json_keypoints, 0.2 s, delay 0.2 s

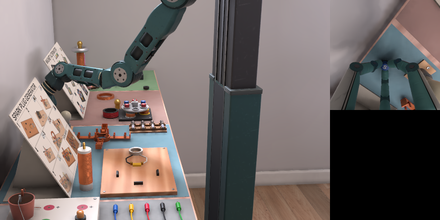R 544 -274 823, 11 -4 -99, -99 -6 -11, 15, tips 0 -16 151, 13 8 151, -14 8 151. Base. Camera 443 1490 1470, -20 -93 -31, -98 21 1
{"arm": {"points": [530.4, -269.8, 941.7, 561.6, -273.0, 824.6, 526.7, -275.0, 820.6], "thumb": [0.0, -16.0, 150.8], "index": [13.5, 7.8, 150.5], "middle": [-14.1, 8.1, 150.7]}, "base": [0.0, 0.0, 0.000]}

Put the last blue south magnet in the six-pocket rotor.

{"arm": {"points": [515.0, -269.3, 999.3, 544.9, -276.8, 882.9, 524.7, -278.1, 879.6], "thumb": [0.0, -6.6, 146.0], "index": [0.9, 0.6, 143.4], "middle": [-1.4, 0.9, 143.6]}, "base": [0.2, 0.0, 0.000]}
